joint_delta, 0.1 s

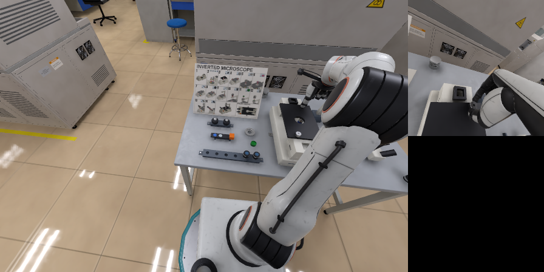R joints 29 24 89 -12 35 -3, 687 -329 890, 0 0 -100, 85 -53 0, 7, tips 21 46 176, 23 86 178, 9 62 95, -14 58 85, -30 58 76. Torso joints 377. Base. Camera 15 161 1435, 59 5 -80, 9 -100 0

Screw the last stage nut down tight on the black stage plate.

R500500500500500500498t500499500i500501500m500500504r500499504l500499502 B500500500
